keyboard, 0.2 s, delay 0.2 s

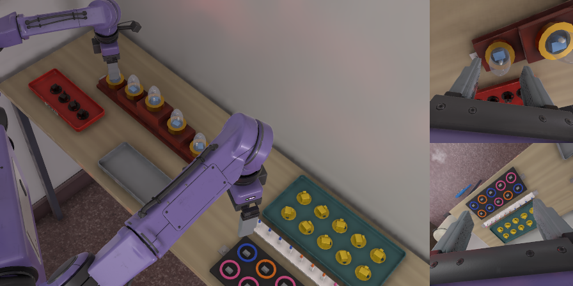R 80 908 534, 0 100 0, -34 0 94, 94. L -259 1219 1201, 1 100 0, 26 0 -97, 62. Base. Camera 1323, 4 80 60, 100 -5 0

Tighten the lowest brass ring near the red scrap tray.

L> a15 r30 s25 z32
